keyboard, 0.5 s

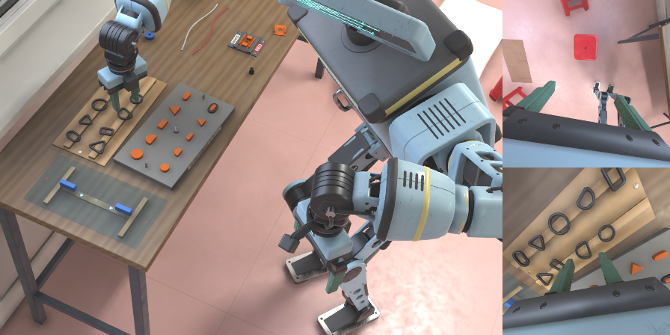R -219 1390 1300, 1 100 0, 76 -1 65, 46. L 197 1149 707, 0 100 0, -44 0 90, 110. Base. Camera 1456, 5 78 62, 100 -7 0

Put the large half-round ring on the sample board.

R> a7 f10 s1 q4
